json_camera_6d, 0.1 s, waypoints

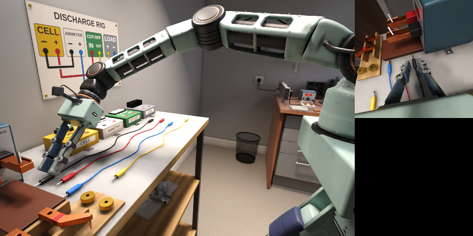R -311 116 488, -28 87 -41, -92 -13 36, 24. Base. Camera 298, 2 -96 -30
{"arm": {"position": [-0.311, 0.116, 0.488], "rotation": [-0.258, -0.481, -0.838, -0.925, -0.128, 0.358], "gripper": 0.024}, "base": [0.000, 0.000, 0.000]}

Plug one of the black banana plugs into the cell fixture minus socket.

{"arm": {"position": [-0.312, 0.124, 0.487], "rotation": [-0.262, -0.490, -0.832, -0.917, -0.142, 0.373], "gripper": 0.024}, "base": [0.000, 0.000, 0.000]}
